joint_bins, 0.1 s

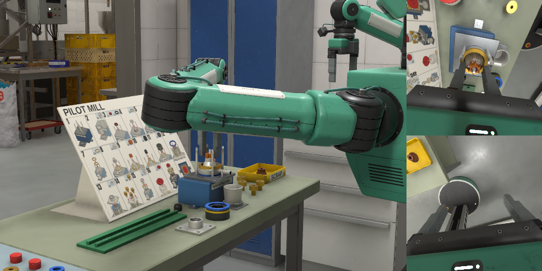R joints 123 60 -86 118 122 -110 64, 417 -284 304, 0 0 -100, 0 -100 0, 110. L joints 103 59 -90 121 101 -96 -18, 479 264 135, 0 0 -100, -99 -17 0, 32. Torso joints 577. Camera -549 1366 440, 68 -71 -17, -72 -69 0

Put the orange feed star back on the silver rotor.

128 128 128 128 128 128 128 255 128 128 128 128 128 128 128 80 128
